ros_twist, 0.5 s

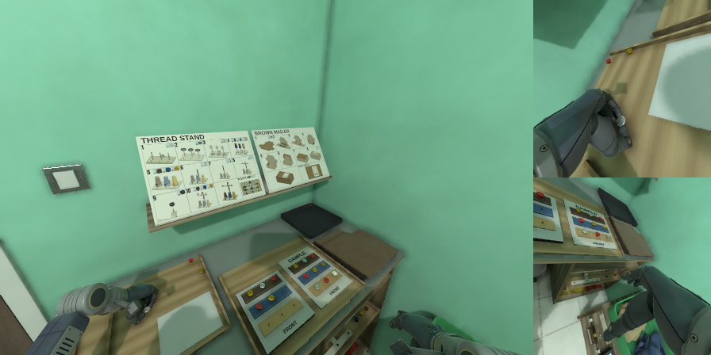R 345 -363 107, 5 -4 -100, 95 -31 6, 96, tips 15 -12 123, 21 106 124, 4 106 125, -13 107 122, -28 104 102. L 580 350 4, 0 0 -100, -96 28 0, 8, tips 17 -29 106, 18 -62 108, 7 -43 74, -10 -40 66, -22 -39 60. Base. Camera 125 -10 635, 94 -10 -33, -10 -99 0

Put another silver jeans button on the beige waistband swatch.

right_twist: {linear: {x: 0.000, y: 0.000, z: 0.000}, angular: {x: 0.00, y: 0.00, z: 0.00}}
right_gripper: {position: 0.096}
right_thumb: {thumb_x: 0.000, thumb_y: 0.000, thumb_z: 0.000}
right_index: {index_x: 0.000, index_y: 0.000, index_z: 0.000}
right_middle: {middle_x: 0.000, middle_y: 0.000, middle_z: 0.000}
right_ring: {ring_x: 0.000, ring_y: 0.000, ring_z: 0.000}
right_little: {little_x: 0.000, little_y: 0.000, little_z: 0.000}
left_twist: {linear: {x: -0.004, y: -0.020, z: 0.054}, angular: {x: 0.00, y: 0.00, z: 0.00}}
left_gripper: {position: 0.000}
left_thumb: {thumb_x: 0.001, thumb_y: -0.012, thumb_z: -0.005}
left_index: {index_x: 0.003, index_y: 0.010, index_z: -0.006}
left_middle: {middle_x: 0.000, middle_y: 0.000, middle_z: -0.012}
left_ring: {ring_x: 0.000, ring_y: 0.000, ring_z: -0.009}
left_little: {little_x: 0.003, little_y: -0.002, little_z: -0.010}
cmd_vel: {linear: {x: 0.000, y: 0.000}, angular: {z: 0.000}}
